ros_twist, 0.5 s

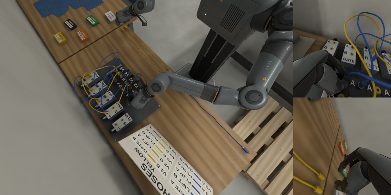R 397 -516 71, -1 -65 -76, 96 -22 18, 11, tips 17 27 123, 25 65 125, 6 44 75, -13 40 67. L 671 -27 65, 12 -66 -74, -85 -45 26, 0, tips 15 -35 123, 24 -56 124, 6 -45 63, -14 -43 56. Base. Camera 729 240 754, -18 -29 -94, -78 62 -5

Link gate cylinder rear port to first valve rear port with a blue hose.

right_twist: {linear: {x: 0.000, y: 0.000, z: 0.000}, angular: {x: 0.00, y: 0.00, z: 0.00}}
right_gripper: {position: 0.011}
right_thumb: {thumb_x: 0.000, thumb_y: 0.000, thumb_z: 0.000}
right_index: {index_x: 0.000, index_y: 0.000, index_z: 0.000}
right_middle: {middle_x: 0.000, middle_y: 0.000, middle_z: 0.000}
right_ring: {ring_x: 0.000, ring_y: 0.000, ring_z: 0.000}
left_twist: {linear: {x: -0.001, y: -0.001, z: 0.011}, angular: {x: 0.00, y: 0.00, z: 0.00}}
left_gripper: {position: 0.001}
left_thumb: {thumb_x: -0.008, thumb_y: 0.046, thumb_z: 0.016}
left_index: {index_x: 0.004, index_y: -0.038, index_z: 0.016}
left_middle: {middle_x: 0.000, middle_y: 0.000, middle_z: 0.000}
left_ring: {ring_x: 0.000, ring_y: 0.000, ring_z: 0.000}
cmd_vel: {linear: {x: 0.000, y: 0.000}, angular: {z: 0.000}}
